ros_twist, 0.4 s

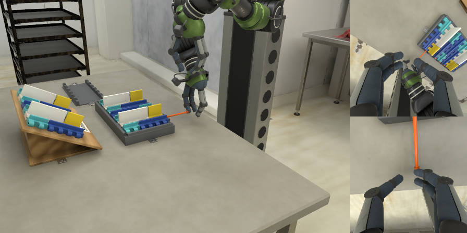R 381 170 46, 0 -1 -100, -17 -98 1, 22, tips 0 -20 145, 12 19 146, -12 19 146. L 483 240 232, 0 0 -100, 38 -93 0, 22, tips 0 20 145, 12 -19 147, -12 -19 147. Base. Camera 1066 879 482, -58 -69 -42, -77 64 1

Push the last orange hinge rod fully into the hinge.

right_twist: {linear: {x: 0.095, y: -0.016, z: 0.003}, angular: {x: 0.01, y: 0.00, z: -0.01}}
right_gripper: {position: 0.022}
right_thumb: {thumb_x: 0.000, thumb_y: 0.000, thumb_z: 0.000}
right_index: {index_x: 0.000, index_y: 0.000, index_z: 0.000}
right_middle: {middle_x: 0.000, middle_y: 0.000, middle_z: 0.000}
left_twist: {linear: {x: -0.001, y: 0.000, z: 0.000}, angular: {x: 0.00, y: 0.00, z: 0.00}}
left_gripper: {position: 0.022}
left_thumb: {thumb_x: 0.000, thumb_y: 0.000, thumb_z: 0.000}
left_index: {index_x: 0.000, index_y: 0.000, index_z: 0.000}
left_middle: {middle_x: 0.000, middle_y: 0.000, middle_z: 0.000}
cmd_vel: {linear: {x: 0.000, y: 0.000}, angular: {z: 0.000}}
